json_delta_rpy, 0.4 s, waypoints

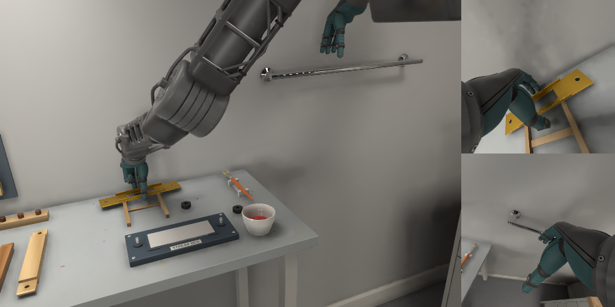R 408 -23 394, 6 12 -99, 97 -24 3, 96, tips 15 -12 123, 21 106 124, 4 106 125, -13 107 122. L 547 516 29, -1 1 -100, -99 -14 1, 70, tips 15 -5 125, 24 -89 125, 6 -89 125, -10 -40 66. Camera -428 551 477, 89 -29 -35, -33 -94 -5

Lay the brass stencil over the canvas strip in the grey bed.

{"right": {"position": {"x": 0.1, "y": 0.0, "z": 0.1}}, "left": {"position": {"x": -0.2, "y": 0.8, "z": -5.8}, "rotation": {"roll": 0.1, "pitch": -0.1, "yaw": 0.0}, "grip": 0.73, "thumb": {"thumb_x": 0.0, "thumb_y": 0.3, "thumb_z": 0.0}, "index": {"index_x": 0.0, "index_y": -0.2, "index_z": 0.0}, "middle": {"middle_x": 0.0, "middle_y": -0.4, "middle_z": 0.0}, "ring": {"ring_x": 0.0, "ring_y": 0.1, "ring_z": -0.7}}}
